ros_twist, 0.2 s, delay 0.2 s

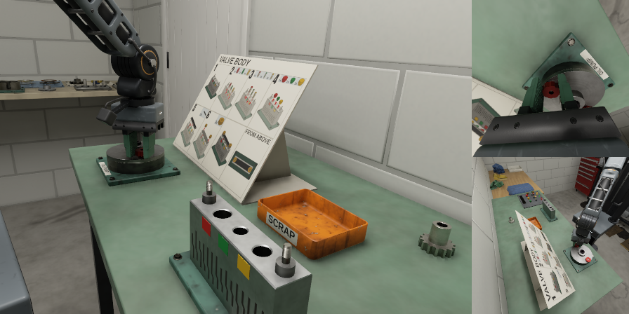R 444 166 65, 0 0 -100, -67 74 0, 28. Camera 154 -492 297, 62 72 -33, 77 -64 4

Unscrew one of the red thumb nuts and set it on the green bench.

twist: {linear: {x: 0.018, y: -0.006, z: 0.001}, angular: {x: 0.02, y: 0.02, z: 2.24}}
gripper: {position: 0.022}
